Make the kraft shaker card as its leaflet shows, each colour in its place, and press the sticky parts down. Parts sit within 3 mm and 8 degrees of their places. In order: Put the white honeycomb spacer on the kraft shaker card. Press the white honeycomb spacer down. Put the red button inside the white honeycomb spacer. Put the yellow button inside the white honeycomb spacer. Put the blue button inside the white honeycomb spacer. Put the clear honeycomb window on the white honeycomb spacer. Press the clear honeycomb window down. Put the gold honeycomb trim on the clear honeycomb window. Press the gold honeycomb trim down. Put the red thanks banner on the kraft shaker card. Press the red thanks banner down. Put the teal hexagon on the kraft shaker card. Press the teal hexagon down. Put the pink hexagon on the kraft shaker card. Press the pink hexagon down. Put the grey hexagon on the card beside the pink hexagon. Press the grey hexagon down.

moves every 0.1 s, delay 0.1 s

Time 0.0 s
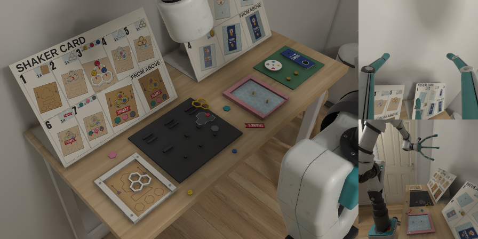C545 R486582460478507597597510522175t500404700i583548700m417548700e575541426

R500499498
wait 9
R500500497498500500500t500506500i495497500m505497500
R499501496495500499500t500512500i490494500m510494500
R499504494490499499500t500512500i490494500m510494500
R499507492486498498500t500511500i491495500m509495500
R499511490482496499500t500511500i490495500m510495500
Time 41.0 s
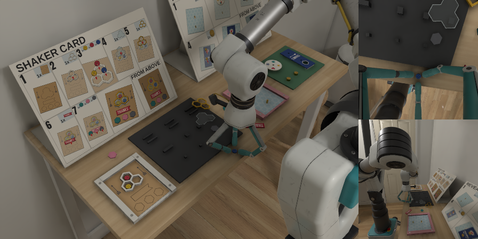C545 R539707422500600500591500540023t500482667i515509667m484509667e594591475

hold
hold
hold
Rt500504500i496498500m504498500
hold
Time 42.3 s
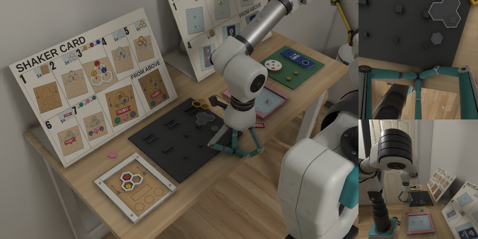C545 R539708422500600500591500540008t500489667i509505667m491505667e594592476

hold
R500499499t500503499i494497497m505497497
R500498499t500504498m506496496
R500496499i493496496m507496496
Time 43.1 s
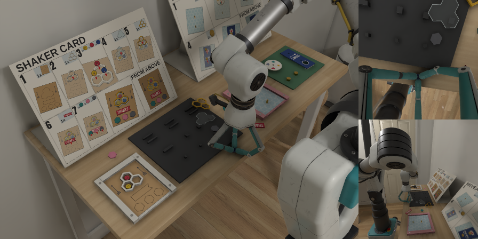C545 R539706422500600500591500540007t500490666i509505667m491505667e595591475

hold
hold
hold
R498492498
R494485496
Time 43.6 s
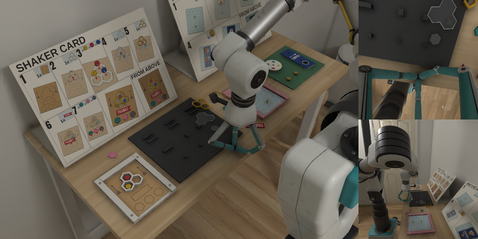C545 R539705422500600500591500540007t500490666i509505667m491505667e596590475

R480479491
R463478484e468487490
R448483477e448490485
R438488473e439494482
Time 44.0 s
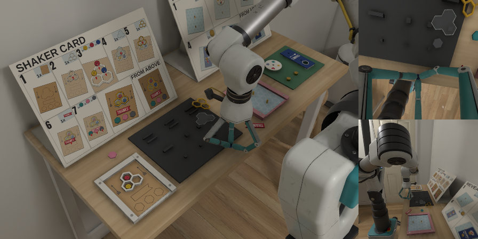C545 R534699420500600500591500540007t500490666i509505667m491505667e592587474

R434494470e437499480
R433497471
R433499471
R433499471
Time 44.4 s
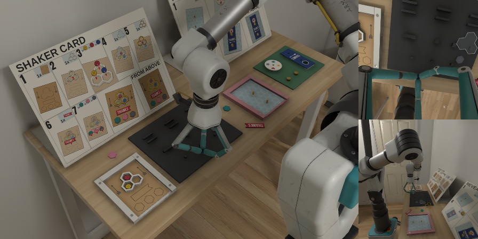C545 R513697412501600500592499540007t500490666i509505667m491505667e570585467

R433499470
R433500470e449512470
R437501472e453513469
R442503475e458515470
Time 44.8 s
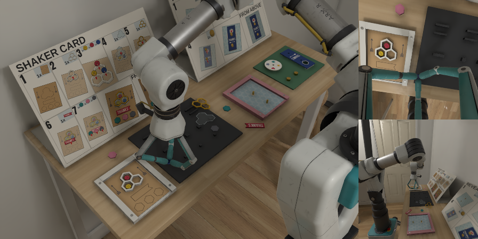C545 R491697403501600500592499540007t500490666i509505667m491505667e551589457

R456504480e468515476
R469505486e478510484
R484503492
R493502496
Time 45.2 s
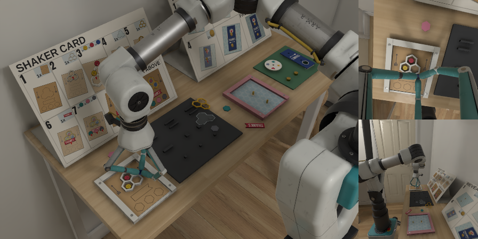C545 R474698396501600500591499540007t500490666i509505667m491505667e538593448

hold
hold
hold
hold
R499502500
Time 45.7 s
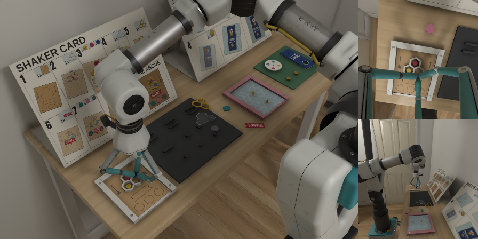C545 R472699395500600500591500540007t500490666i509505667m491505667e537594447

R499506501
R499511501
R500513500
R500512499
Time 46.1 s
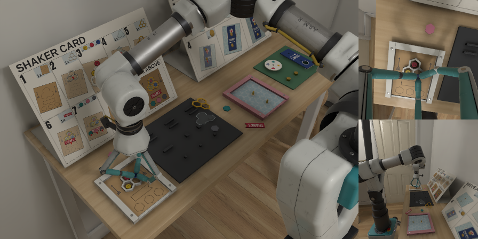C545 R472701396500600500591500540007t500490666i509505667m491505667e537595447

R500509499
hold
Ri494497497m506497497
Rt500501499i498499499m502499499
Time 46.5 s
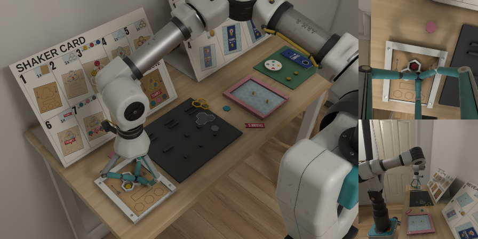C545 R472704396500600500591500540007t500490666i509505667m491505667e536597448

Rt500499500i501500500m499500500
Rt500498500i501501500m499501500
Rt500498500i502501500m498501500
Rt500497500i503502500m497502500
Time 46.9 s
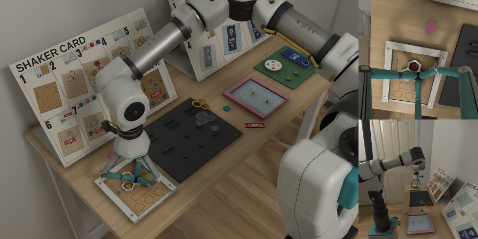C545 R472704396500600500591500540010t500489666i510505667m490505667e536597448

Rt500497501i503502500m497502500
hold
hold
hold
R500492499
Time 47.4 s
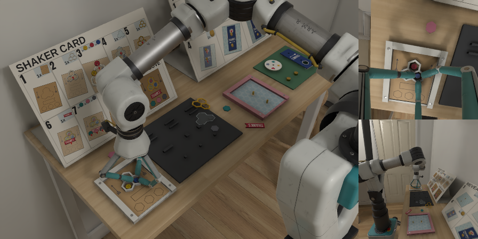C545 R472704396500600500591500540017t500485667i513507667m487508667e536597448

R500485499500500501500
R502477501501501507500
R504474502501502513500t500497500i503502500m497501500
R505475504501502519500t500491500i507504500m493504500
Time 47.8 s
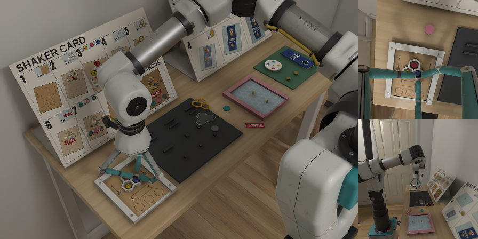C545 R472700396496600501592503540017t500485667i513507667m487508667e538595448

R507479505501502522500t500488500i510506500m490506500
R509481508502502524500m492505500
R513481511502503524500
R517482515502504524500
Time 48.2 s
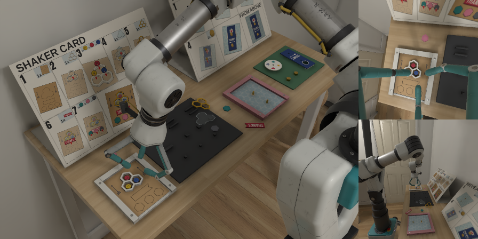C545 R473693399471596503589525538041t500473667i523513667m476514667e548585453

R520484518502505524500
R523488522503506523500
R525491526504507522500
R530494532505509521500e534504521
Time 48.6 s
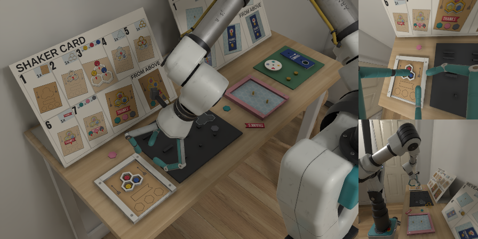C545 R478687406447584508581548534042t500473667i524514667m476514667e561575456

R534496537505511520500e536513526
R538496542504513515500e541514526
R541497546503514507500e546507521
R540498547500514496500e550494512
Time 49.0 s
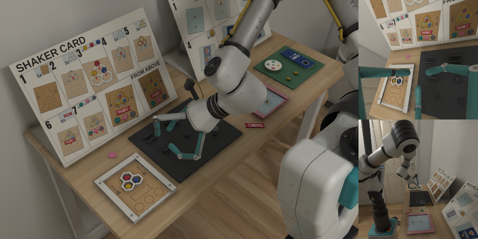C545 R488685420433572519574562527042t500473667i524514667m476514667e573578464

R538499544497513487500e551483504
R532499538494511482500e546479498
R527500531492509480500e541489501
R521500526490507479500e536503507
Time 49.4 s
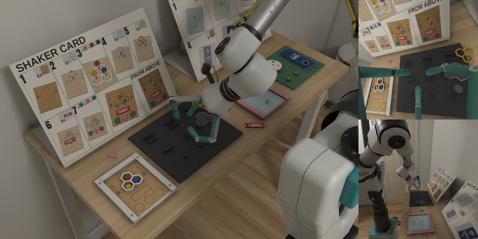C545 R502686435446580525584553514042t500473667i524514667m476514667e589574467

R518501523489506478500e530513512
R516502520487505479500e524526516
R515503518487504479500e517530517
R514504516486503479500e509529515
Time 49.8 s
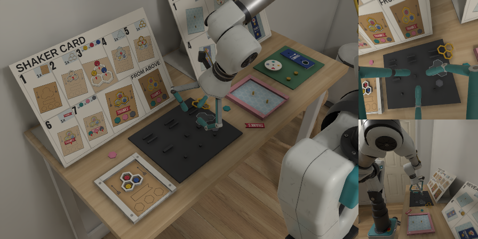C545 R509688443468593517595532502042t500473667i524514667m476514667e599576469

R513505514486502479500e500523511
R510505512486502479500
R509505511486502480500
R508506510487501481500
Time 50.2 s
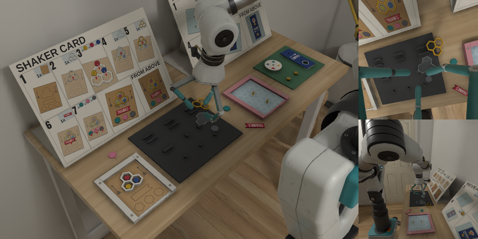C545 R515690447492600502600509496042t500473667i524514667m476514667e600584473

R508507510488501483500
R507508508490501487500
R506507506493501491500
R504504503496501495500
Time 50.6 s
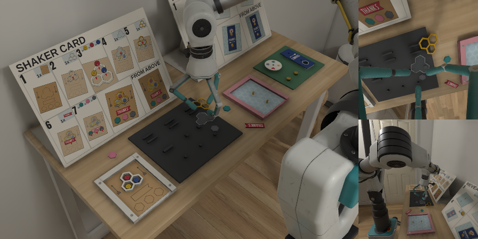C545 R519693450510599489599490495042t500473667i524514667m476514667e594590475

hold
hold
hold
R499505501
R498512504501500500500
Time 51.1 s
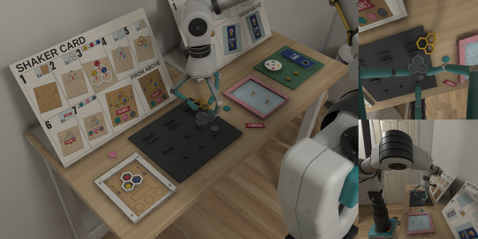C545 R520693450513598486599487495042t500473667i524514667m476514667e593592476

R498521504e497516505
R498525503e496523507
R499524501e498522506
R500519499e500518505
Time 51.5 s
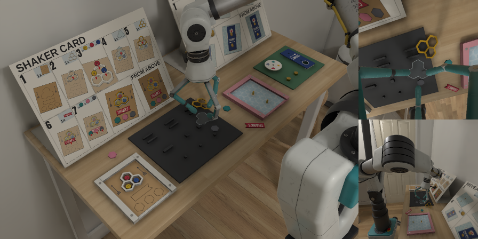C545 R520699452513598487599486495042t500473667i524514667m476514667e592596477

R501513498501500500500
R501508498
R501503498
R501501498
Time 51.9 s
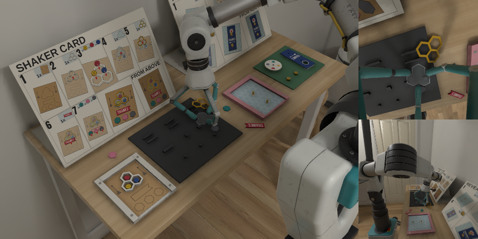C545 R520705452513598487599486495042t500473667i524514667m476514667e591600478

hold
hold
Rt500502500i498499500m502499500
Rt500504500i496498500m504498500
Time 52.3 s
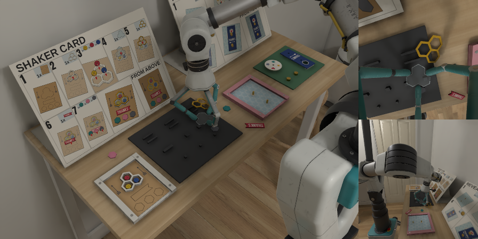C545 R520705452513598487599486495042t500473667i524514667m476514667e591600478

Rt500504500i496498500m504498500
Rt500504500i496497500m504498500
Rt500504500i496497500m504497500
Rt500501500i501500500m500500501
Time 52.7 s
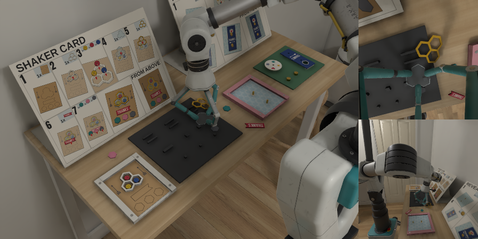C545 R520705452513598487599486495032t500478667i520511667m480512668e591600478

Rt500501499i497499498m503499498
Rt500503498i495497497m505498497
hold
Rt500502499
R500498499
R499496499
R499494499
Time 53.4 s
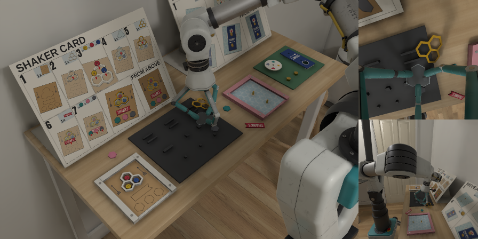C545 R520705452513598487599486495031t500479666i519511667m481511667e591600478

R499491500
R499490500
R499491500
hold
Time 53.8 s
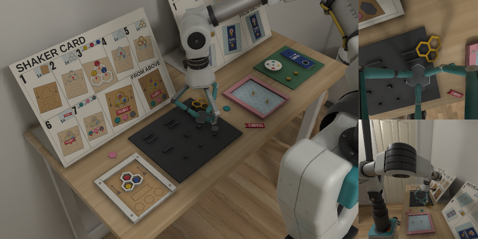C545 R520703452513598487599487495031t500479666i519511667m481511667e592599478

hold
hold
hold
R499494499501500501500
R498488499502500502500
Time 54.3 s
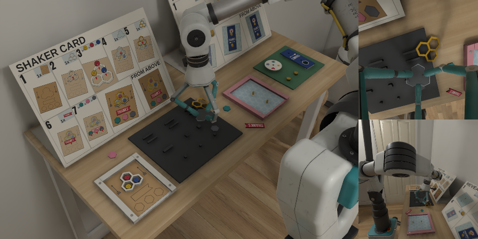C545 R519702452513598487599486495031t500479666i519511667m481511667e592599478

R497482499505500506500
R497479499509499511500
R496480498512499515500
R496482496514499517500
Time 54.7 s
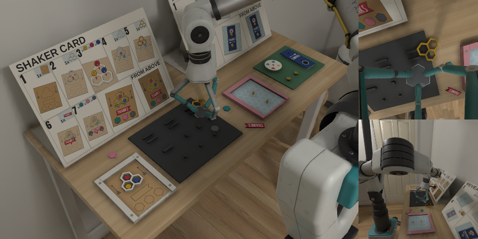C545 R518698453507599492600492494031t500479666i519511667m481511667e595596477

R494484494514499518500e525482496
R493485492514499519500e522483495
R491485489513499520500e518484494
R489486485513498520500
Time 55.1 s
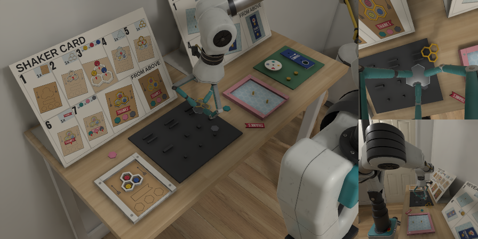C545 R515692453487599508599513496031t500479666i519511667m481511667e603590476

R486487483513498520500
R484489480512497520500
R483491477511497521500
R481492474511496521500
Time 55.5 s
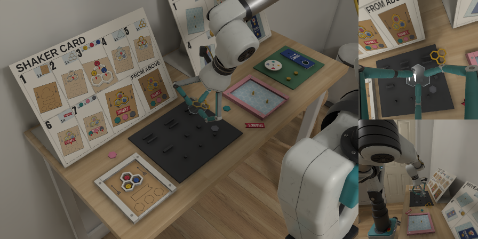C545 R510688449465591522594535502030t500479666i519511667m481511667e605585474

R478494470510495521500e477502500
R475496466508494521500e469510501
R469498459505493520500e460517502
R465498453503492518500e454521502
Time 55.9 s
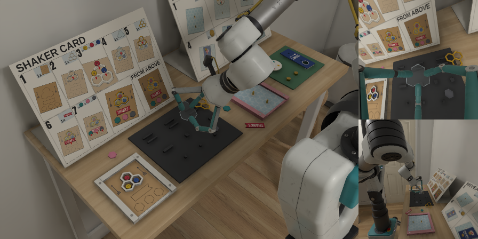C545 R501685441444578529582555511030t500479666i519511667m481511667e597585473

R461498448499491511500e450514496
R460499446496490503500e451506490
R461500449493490493500e456495484
R464503453492491486500e460488481
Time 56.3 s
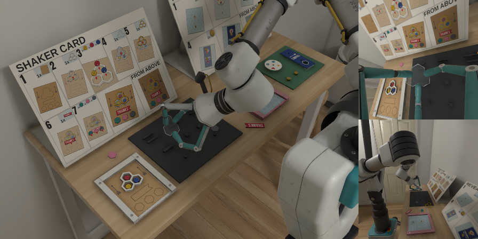C545 R488685425431568523572566519030t500479666i519511667m481511667e580589472

R467504459492492482500e463487479
R471505463492493480500e464491478
R475507468493495478500
R477508472494496478500
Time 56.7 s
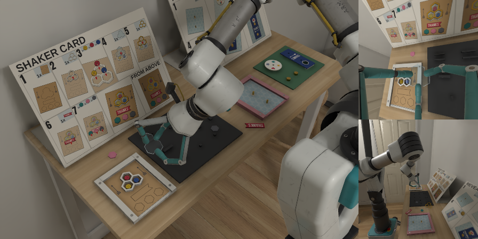C545 R478687410443581511582554521030t500479666i519511667m481511667e565585465

R479509475495496477500
R481511477495497477500
R485510480496497477500
R488510483497498477500
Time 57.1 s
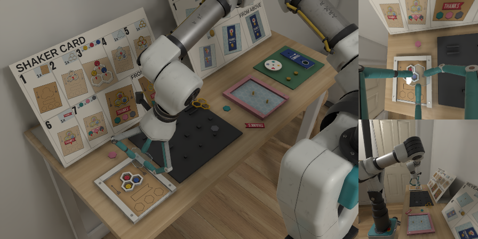C545 R472691402466594505592532522030t500479666i519511667m481511667e553588458

R489509485498498478500
R490510486498498480500
R491510487498499485500
R493509489499499490500
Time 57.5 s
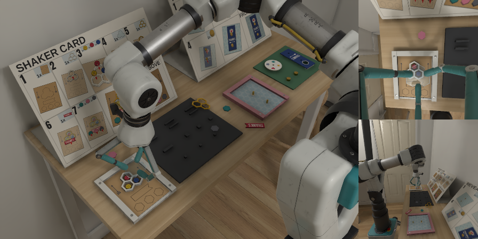C545 R470695397491600501597509523030t500479666i519511667m481511667e541595452

R495506492
hold
hold
hold
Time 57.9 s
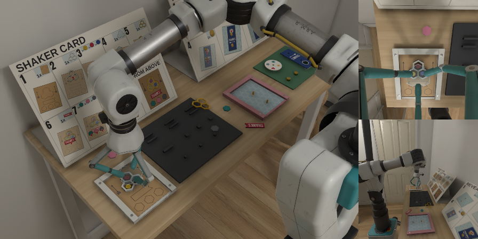C545 R469698394500600500597500524030t500479666i519511667m481511667e535599448

hold
R499505500
R498510501
R498515501
R498516501
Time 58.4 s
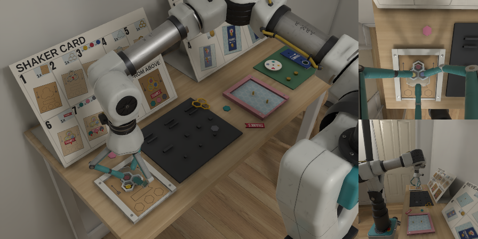C545 R468699395500600500597500524030t500479666i519511667m481511667e535600448

R499514500
R500510499
hold
hold
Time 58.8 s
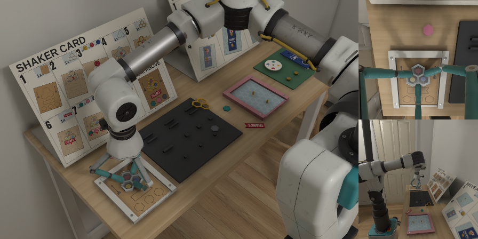C545 R468704395500600500597500524030t500479666i519511667m481511667e534603448

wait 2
Ri495498498
Rt500499500i498500499m501499499
Rt500494501i503503500m496502500
Rt500491502i507505501m493504501
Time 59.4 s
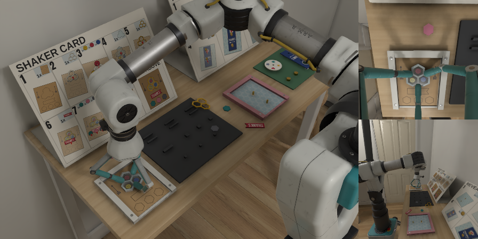C545 R468705395500600500597500524030t500479666i519510667m481511667e534603448

Rt500492501i508505501m493505501
R500499499m495504501
Rt500499500i503502501m498501500
hold
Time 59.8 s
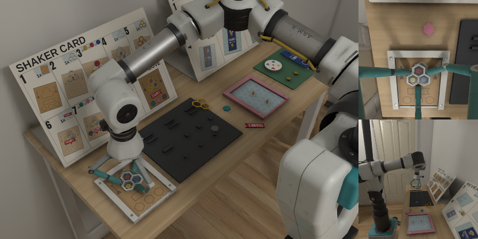C545 R468705395500600500597500524048t500470667i526515667m474515667e534603448

hold
Ri501500501m501500500
hold
hold
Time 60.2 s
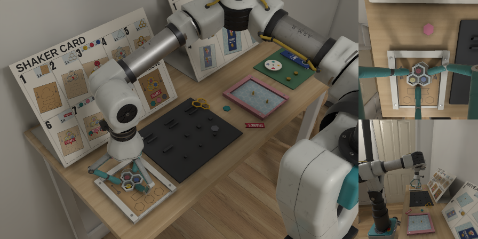C545 R468705395500600500597500524049t500469668i527516667m473515667e534603448

R500497499
R500496499t500503500i500500501m502498500
R500496499t500505500i499500500m504497500
Rt500505500m504498500
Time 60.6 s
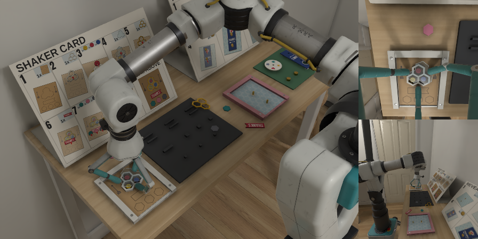C545 R468704395500600500597500524046t500471668i527516668m475514667e534603448

Rt500505500m504498500
Rt500501499i498498499m501499499
Rt500503498i494496498m504498498
Rt500506497i491495496m507496497
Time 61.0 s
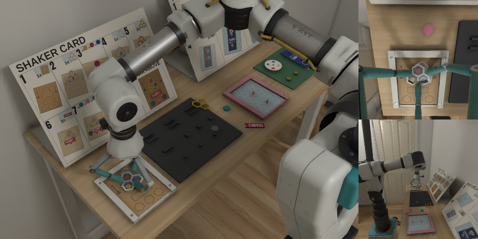C545 R468704395500600500597500524038t500476667i525515667m479512667e534603448

Ri492496497m507496498
Rt500503500i496498499m503498500
Rt500496503i499498502m496502503
Ri499498503m495503503
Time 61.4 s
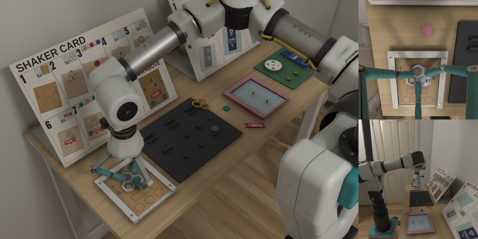C545 R468704396499600500597501524026t500482665i520512666m485508665e535603448

R499501497
R499504498i497498500
R500506499
R500507499
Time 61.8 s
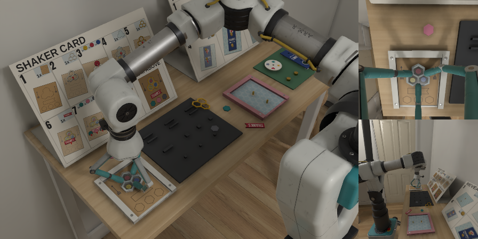C545 R468704395499600500597501524031t500478667i519511668m481511667e534603448

hold
hold
R501503499i499499500
R501500499t500495502i502501500m496502502
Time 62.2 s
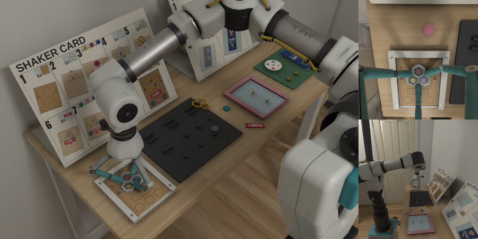C545 R468704395499600500597501524031t500479666i519511668m481511666e534603448

R501499499t500489502i507504500m491505502
Rt500488502i509505500m489506502
Rt500495500i507504500m494503501
Rt500501500i501501500m500500499
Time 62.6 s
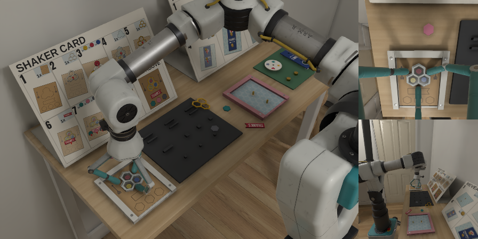C545 R468705395500600500597501524050t500468668i527515668m472516668e534604448

R500499499t500501499
Re499497498
hold
hold
hold
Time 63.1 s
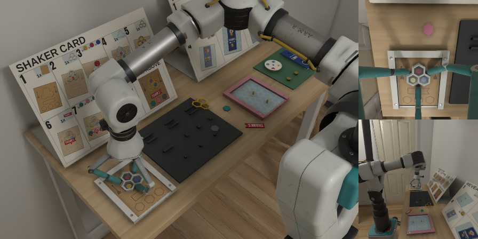C545 R468704395500600500597500524049t500470667i527515668m473516667e534602447

hold
R500498499
hold
R500496499
R500496499t500503500i497498500m503498500
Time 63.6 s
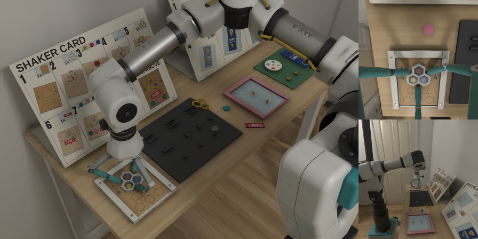C545 R468704395500600500597500524049t500470667i526515668m473516667e534602447

R500496499t500508500i493496500m508495500
Rt500512500i490494500m510494500
Rt500507500i494497500m506497500
Rt500503499i496498499m503498499
